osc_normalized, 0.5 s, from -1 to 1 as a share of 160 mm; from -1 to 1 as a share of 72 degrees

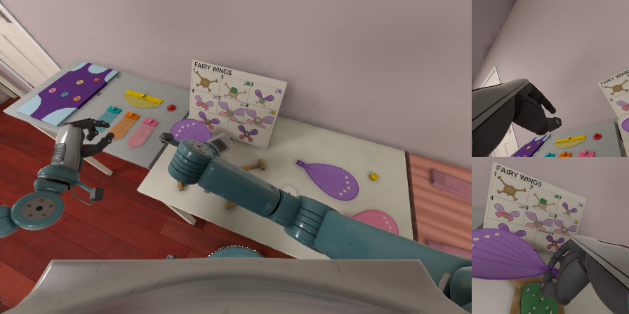R 460 67 94, 24 24 -94, 68 -73 -2, 4, tips 17 33 107, 19 59 109, 6 45 62. L 467 345 196, 80 -19 -57, -60 -18 -78, 4, tips 15 -33 124, 15 -60 126, 6 -44 74. Base. Head 0 60. Camera 168 0 575, 50 0 -87, 0 -100 0

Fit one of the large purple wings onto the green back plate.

[0.018, 0.145, -0.370, 0.001, -0.005, -0.036, 1.00, 0.000, 0.000, 0.000, 0.000, 0.000, 0.000, 0.000, 0.000, 0.000, 0.000, 0.000, 0.000, 0.000, 0.000, 0.000, 0.92, 0.000, 0.000, 0.000, 0.000, 0.000, 0.000, 0.000, 0.000, 0.000, 0.000, 0.000, 0.000, 0.000, 0.000]
